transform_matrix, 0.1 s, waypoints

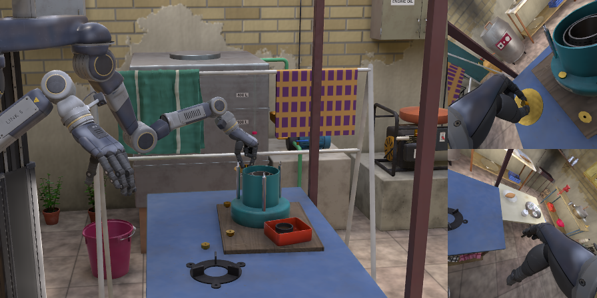R 462 -203 331, 0 0 -100, 100 0 0, 96, tips 15 -12 123, 21 106 124, 4 106 125, -13 107 122, -28 104 102. L 379 653 139, 0 0 -100, -90 -43 0, 3, tips 15 -32 124, 16 -56 125, 6 -45 63, -11 -43 56, -22 -42 51. Base. Camera 1268 -1162 735, -46 85 -26, 88 48 -1
right matrix: 0.000 1.000 -0.002 0.462 1.000 0.000 0.000 -0.203 0.000 -0.002 -1.000 0.331; gripper: 0.096; thumb: 0.015 -0.012 0.123; index: 0.021 0.106 0.124; middle: 0.004 0.106 0.125; ring: -0.013 0.107 0.122; little: -0.028 0.104 0.102
left matrix: 0.434 -0.901 -0.002 0.379 -0.901 -0.434 0.002 0.653 -0.002 0.001 -1.000 0.139; gripper: 0.003; thumb: 0.015 -0.032 0.124; index: 0.016 -0.056 0.125; middle: 0.006 -0.045 0.063; ring: -0.011 -0.043 0.056; little: -0.022 -0.042 0.051
base: 0.000 0.000 0.000

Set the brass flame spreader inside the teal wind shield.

right matrix: 0.000 1.000 -0.001 0.463 1.000 0.000 0.000 -0.204 0.000 -0.001 -1.000 0.331
left matrix: 0.433 -0.902 -0.003 0.393 -0.902 -0.433 -0.002 0.637 0.001 0.004 -1.000 0.182; gripper: 0.000; thumb: 0.016 -0.043 0.121; index: 0.018 -0.043 0.120; ring: -0.010 -0.043 0.056; little: -0.021 -0.041 0.053
base: 0.000 0.000 0.001
